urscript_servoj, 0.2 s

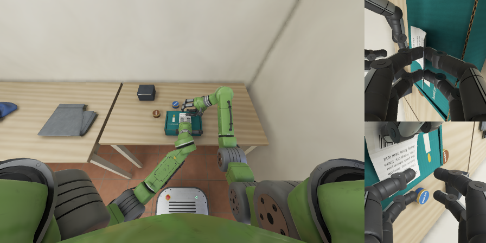R joints 1 9 37 66 88 -120 -26, 587 -21 130, 15 73 -67, 14 66 74, 24, tips 18 -20 147, 18 20 146, -18 20 147, -18 -20 147. L joints -44 -33 53 88 -15 -79 66, 507 -16 107, 82 -2 -57, -57 2 -82, 0, tips 18 4 145, 18 -7 146, -18 -7 146, -18 4 145. Torso joints 691. Base. Head 0 56. Camera 104 0 725, 56 0 -83, 0 -100 0
servoj([0.0136, 0.1516, 0.6503, 1.1492, 1.5349, -2.0861, -0.4550]) # right
rq_move(207) # right
set_thumb([0.018, -0.020, 0.147]) # right
set_index([0.018, 0.020, 0.146]) # right
set_middle([-0.018, 0.020, 0.147]) # right
set_ring([-0.018, -0.020, 0.147]) # right
servoj([-0.7629, -0.5685, 0.9271, 1.5297, -0.2591, -1.3757, 1.1594]) # left
rq_move(255) # left
set_thumb([0.018, 0.004, 0.145]) # left
set_index([0.018, -0.007, 0.146]) # left
set_middle([-0.018, -0.007, 0.146]) # left
set_ring([-0.018, 0.004, 0.145]) # left
set_torso([0.691])
set_base([0.000, 0.000, 0.0000])
set_head([0.0017, 0.9791])

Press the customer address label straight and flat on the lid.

servoj([-0.0063, 0.1494, 0.6090, 1.1505, 1.4875, -2.0152, -0.5158]) # right
rq_move(206) # right
set_index([0.018, 0.020, 0.147]) # right
servoj([-0.7626, -0.5683, 0.9278, 1.5298, -0.2582, -1.3762, 1.1586]) # left
set_thumb([0.018, -0.006, 0.140]) # left
set_index([0.018, 0.012, 0.135]) # left
set_middle([-0.018, 0.012, 0.136]) # left
set_ring([-0.018, -0.010, 0.139]) # left
